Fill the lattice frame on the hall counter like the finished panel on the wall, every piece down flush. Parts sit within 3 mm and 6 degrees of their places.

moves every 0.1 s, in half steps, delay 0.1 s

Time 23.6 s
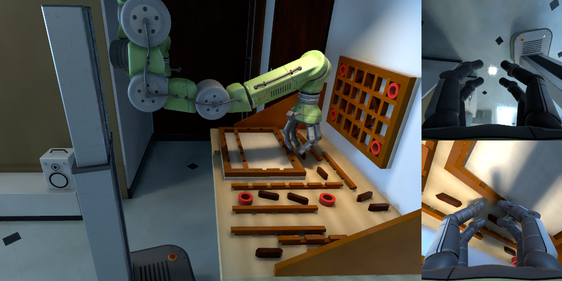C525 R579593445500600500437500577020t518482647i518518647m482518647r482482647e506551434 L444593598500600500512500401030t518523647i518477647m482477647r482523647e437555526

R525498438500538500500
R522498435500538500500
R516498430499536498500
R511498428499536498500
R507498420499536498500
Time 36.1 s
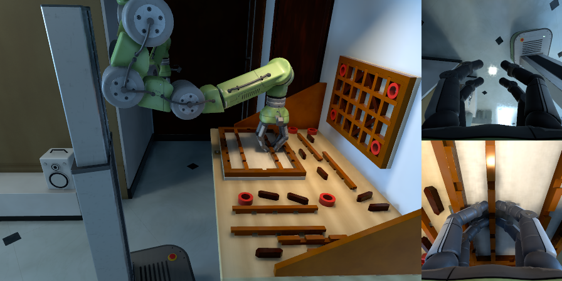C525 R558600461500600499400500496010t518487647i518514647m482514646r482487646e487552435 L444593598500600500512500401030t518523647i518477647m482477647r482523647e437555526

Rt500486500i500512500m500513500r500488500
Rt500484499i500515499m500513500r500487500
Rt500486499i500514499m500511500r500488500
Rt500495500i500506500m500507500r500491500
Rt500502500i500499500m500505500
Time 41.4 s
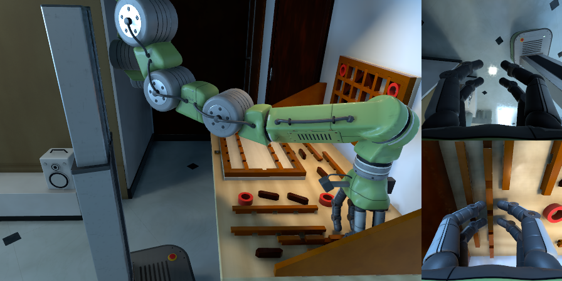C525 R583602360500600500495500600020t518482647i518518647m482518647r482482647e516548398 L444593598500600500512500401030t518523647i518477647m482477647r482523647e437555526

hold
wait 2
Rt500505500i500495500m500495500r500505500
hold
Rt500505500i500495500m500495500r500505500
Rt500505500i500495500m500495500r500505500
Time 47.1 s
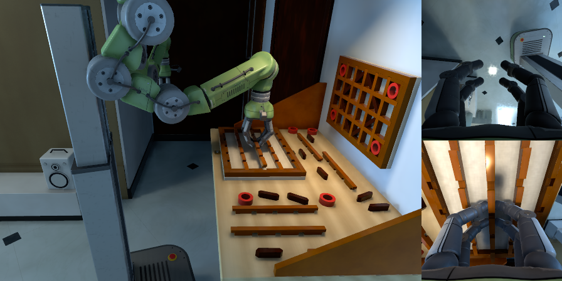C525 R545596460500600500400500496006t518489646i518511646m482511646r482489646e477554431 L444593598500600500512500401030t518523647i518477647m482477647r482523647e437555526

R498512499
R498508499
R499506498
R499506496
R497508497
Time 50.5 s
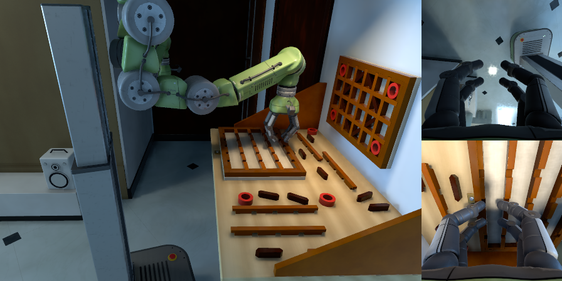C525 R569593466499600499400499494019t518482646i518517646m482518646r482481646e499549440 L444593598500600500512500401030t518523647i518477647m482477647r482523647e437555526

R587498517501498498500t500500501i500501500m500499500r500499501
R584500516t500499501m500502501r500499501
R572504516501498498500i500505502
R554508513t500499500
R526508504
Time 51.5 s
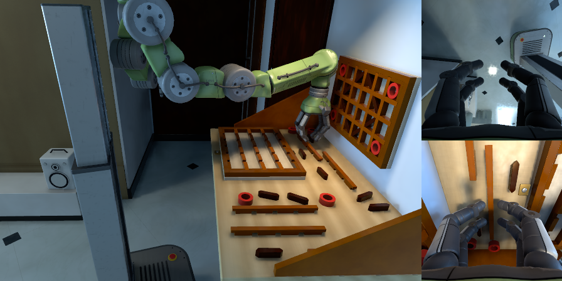C525 R595595472499600500400499492020t518482647i518518647m482518647r482482646e523542447 L444593598500600500512500401030t518523647i518477647m482477647r482523647e437555526

hold
hold
R498516501
R499534504
R499536502
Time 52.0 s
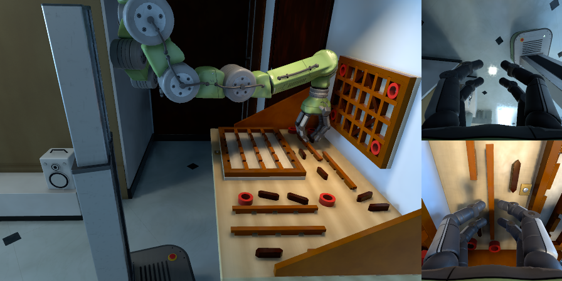C525 R595596472500600500400500492020t518482647i518518647m482518647r482482646e523542447 L444593598500600500512500401030t518523647i518477647m482477647r482523647e437555526

R498528501
R498518499
R498510499499500498500
hold
hold
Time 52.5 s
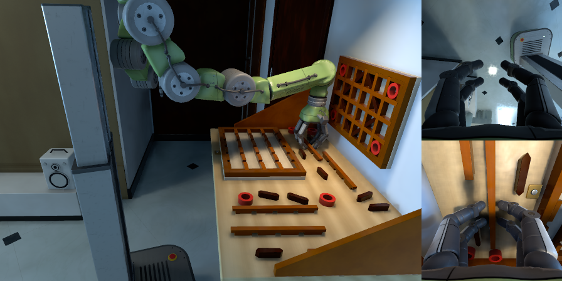C525 R596603473500600500400500492020t518482647i518518647m482518647r482482646e523545447 L444593598500600500512500401030t518523647i518477647m482477647r482523647e437555526

hold
hold
Rt500505500i500494500m500495500r500505500
hold
Rt500505500m500494500r500505500
Rt500505500i500494500m500494500r500505500
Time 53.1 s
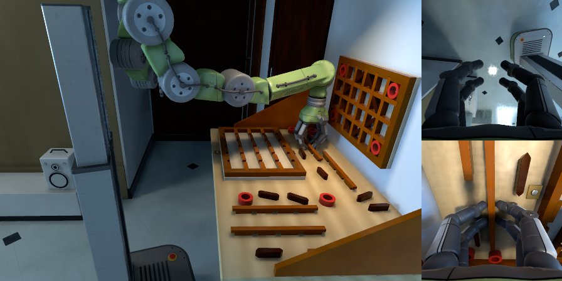C525 R595603473500600500400500492013t518486647i518514647m482515647r482485647e523546447 L444593598500600500512500401030t518523647i518477647m482477647r482523647e437555526

Rt500501500i500499500m500494500r500505500
Rt500502499i500496498m500496498r500503499
Rt500507496i500488494m500489494r500511495
Rt500513494i500481491m500482491r500518491
R498486499t500514493i500480490m500481490r500520490
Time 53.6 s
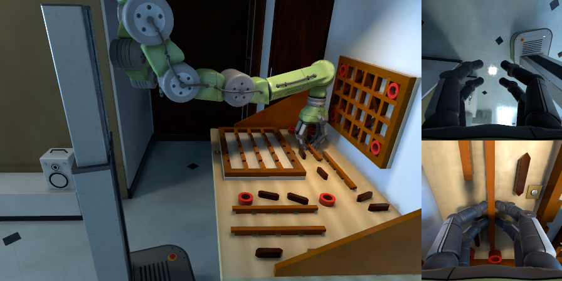C525 R595603473500600500400500492008t518487647i518512647m482511647r482487647e523546447 L444593598500600500512500401030t518523647i518477647m482477647r482523647e437555526

R498462499i500481491m500481491
R494452500500504500500t500513494
R484460503500514500500
R473472506500522500500
R463480507500532500500
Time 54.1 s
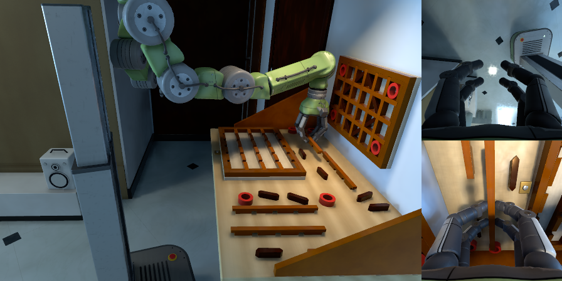C525 R594595473500600500400500496006t518489646i518511646m482511646r482488646e522543447 L444593598500600500512500401030t518523647i518477647m482477647r482523647e437555526

R459488509500536500500
R455494510501538502500
R455498512501538502500
R457500511501538502500
R457500509498538501500
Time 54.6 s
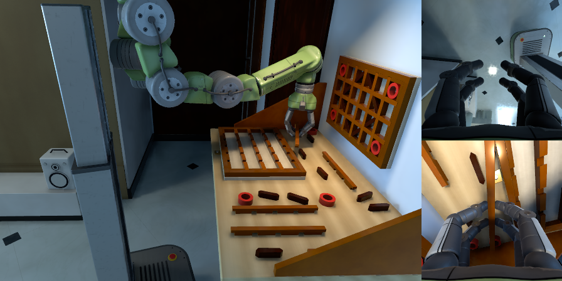C525 R584593476500600500403500526006t518489646i518511646m482511646r482488646e514547447 L444593598500600500512500401030t518523647i518477647m482477647r482523647e437555526

R457500509498538501500
R457498509501536502500
R457498509501536502500
R457500509500538500500
R457500509500538500500e470502497 Le500502500
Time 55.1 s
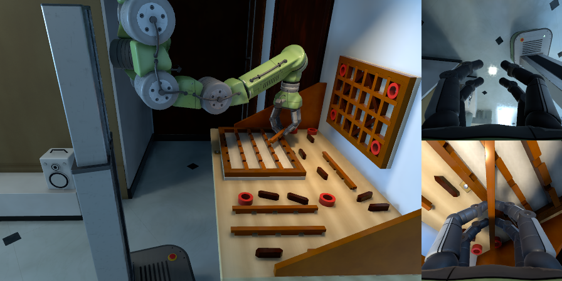C525 R572593479500600500421500561006t518489646i518511646m482511646r482488646e505552446 L444593598500600500512500401030t518523647i518477647m482477647r482523647e437555526

R457500509501538502500
R457500509501536502500
R457500511500536500500
R457498511500538500500
R457498509501538502500
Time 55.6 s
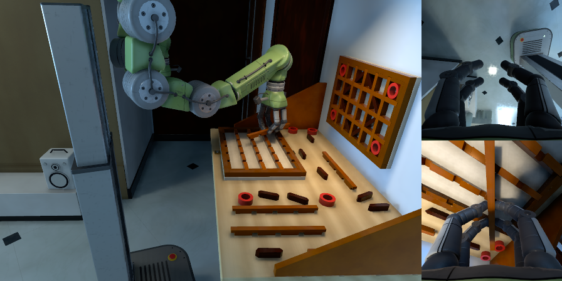C525 R560593482501600500447500585006t518489646i518511646m482511646r482488646e497555445 L444593598500600500512500401030t518523647i518477647m482477647r482523647e437556526

R457500509501538502500
R457502509500536500500
R457504509498536501500
R461504508499534502500
R466504506501530502500
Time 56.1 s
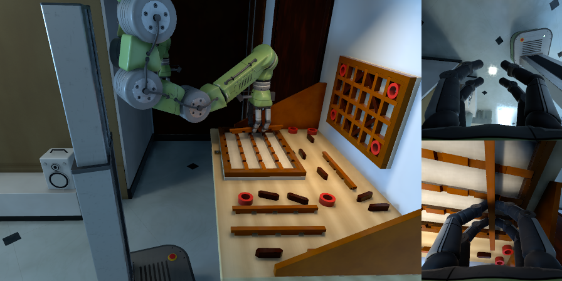C525 R549593485501600500480501598006t518489646i518511646m482511646r482488646e490558444 L444593598500600500512500401030t518523647i518477647m482477647r482523647e437556526

R476506503500520500500
R490506501500508500500
R496506499
hold
hold
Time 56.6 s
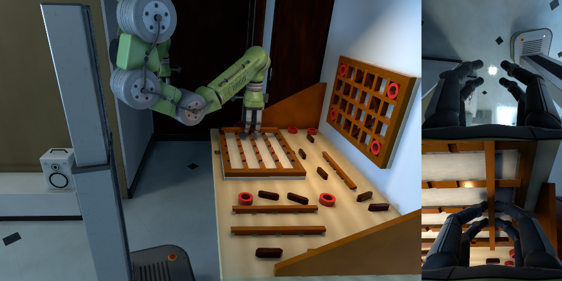C525 R544595487500600500496500600006t518489646i518511646m482511646r482488646e487560443 L444593598500600500512500401030t518523647i518477647m482477647r482523647e437556526

hold
R499504498
R499508498
R499512498e498504501
R499512498e498502499
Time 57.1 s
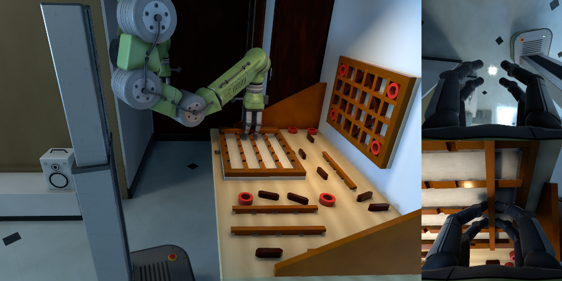C525 R544596487500600500495500600006t518489646i518511646m482511646r482488646e487561443 L444593598500600500512500401030t518523647i518477647m482477647r482523647e437556526

R499512498e498502499
R499512498e498504501
R497508499e496502499
R495506497e494500495
R495510497e495502497
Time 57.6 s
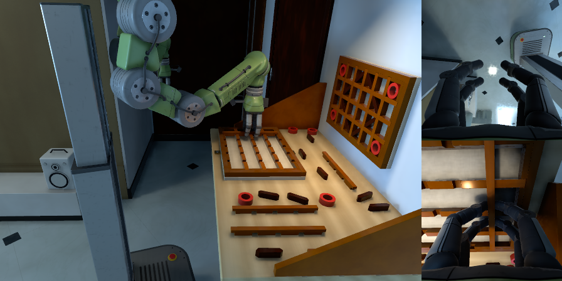C525 R544599487500600500495500600006t518488646i518511646m482511646r482488646e487561443 L444593598500600500512500401030t518523647i518477647m482477647r482523647e437556526

R498514499e497504497
R498514499e498504499
Re497506499
hold
hold
R499514498
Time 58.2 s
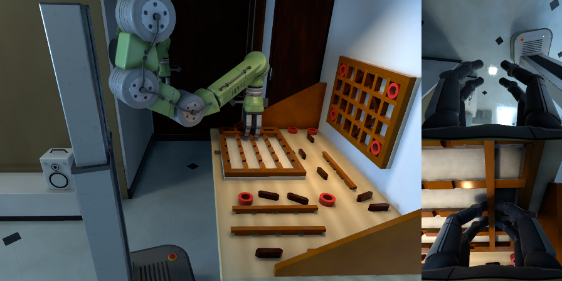C525 R544599487501600500495500600006t518488646i518511646m482511646r482488646e486561442 L444593598501600500512500401030t518523647i518477647m482477647r482523647e437556526

hold
R499514498
hold
R497514497
R493514498
hold
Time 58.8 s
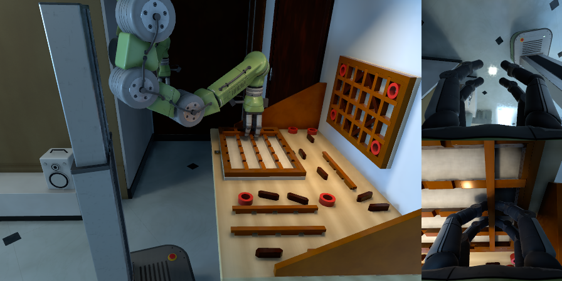C525 R544599487501600500495500600006t518488646i518511646m482511646r482488646e486561442 L444593598501600500512500401030t518523647i518477647m482477647r482523647e437556526

hold
R495514497
R497514497
Ri500482492m500482492
hold
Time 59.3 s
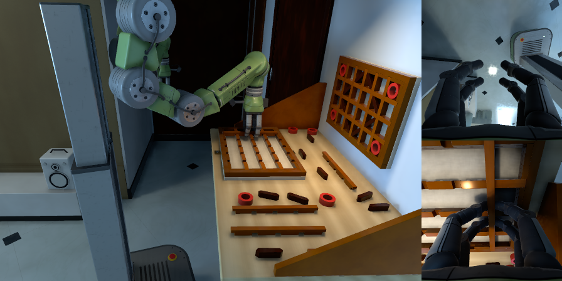C525 R544599487501600500495500600006t518488646i518511646m482511646r482488646e486561442 L444593598501600500512500401030t518523647i518477647m482477647r482523647e437556526

hold
R498496499
R498478494
R506466477
R513466454
R521478426
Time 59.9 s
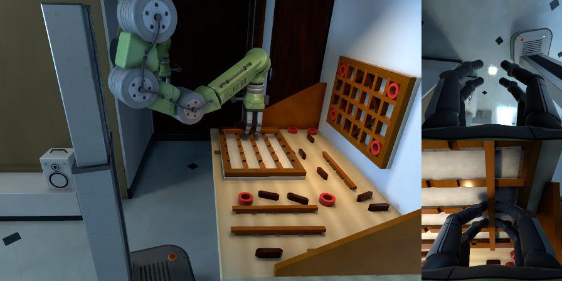C525 R545595485500600500495500600006t518488646i518511646m482511646r482488646e486558442 L444593598500600500512500401030t518523647i518477647m482477647r482523647e437556526

R528490406
R530496399
R531500398
R532500400
R533500402
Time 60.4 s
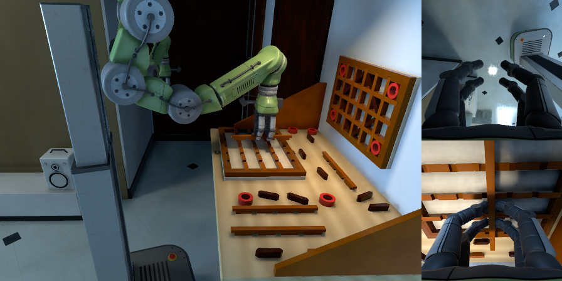C525 R552592461500600500495500600006t518488646i518511646m482511646r482488646e485555434 L444593598500600500512500401030t518523647i518477647m482477647r482523647e437555526

R532500400
R530498401
R530498401
R532498400
R532500400
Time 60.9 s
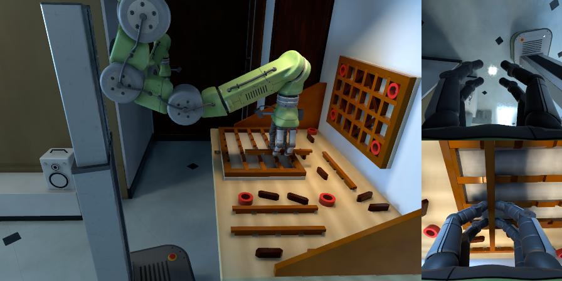C525 R561592434500600500495500600006t518488646i518511646m482511646r482488646e489553429 L444593598500600500512500401030t518523647i518477647m482477647r482523647e437555526

R531500403
R530498401
R530498401
R530498401
R530498401
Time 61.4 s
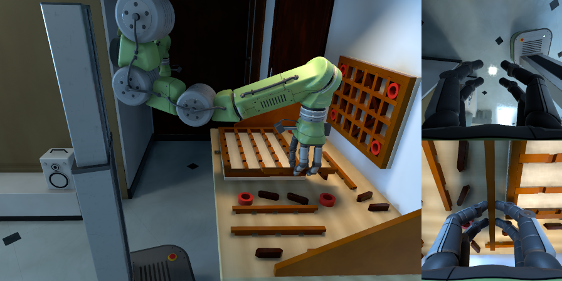C525 R570592408499600500495500600006t518488646i518511646m482511646r482488646e498551421 L444593598500600500512500401030t518523647i518477647m482477647r482523647e437555526

R531498403
R533500402
R531510405
R527520412
R517534447
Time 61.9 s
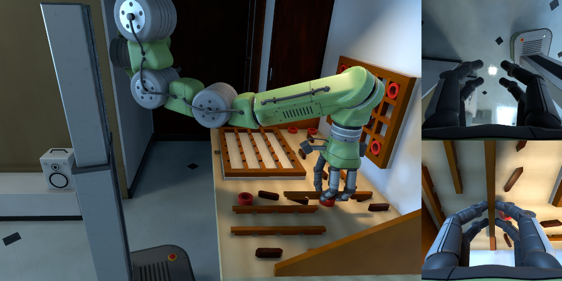C525 R579593381499600500495500600006t518488646i518511646m482511646r482488646e510547409 L444593598500600500512500401030t518523647i518477647m482477647r482523647e437555526

R505542482
R498532501
R497514505
R497506505
R499506502499500498500
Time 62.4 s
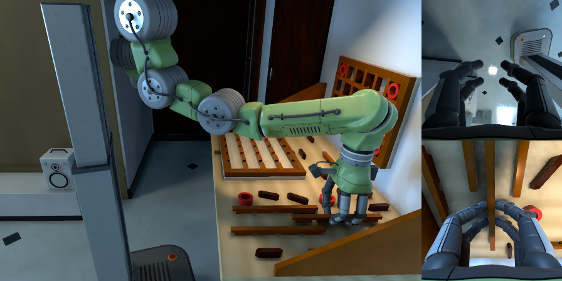C525 R582602373499600500495500600006t518488646i518511646m482511646r482488646e513550405 L444593598500600500512500401030t518523647i518477647m482477647r482523647e437555526

R498506501
R498506501
R498504501
R498500501
hold
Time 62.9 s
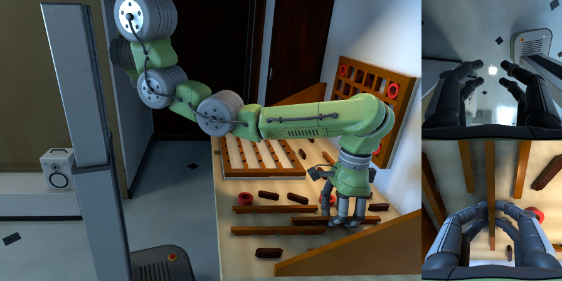C525 R582603374500600500495500600006t518488646i518511646m482511646r482488646e512551406 L444593598500600500512500401030t518523647i518477647m482477647r482523647e437556526

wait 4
R497498503
hold
R498498501
hold
Rt500510496i500486494m500486494r500515493
Rt500503499i500495498m500495498r500505498
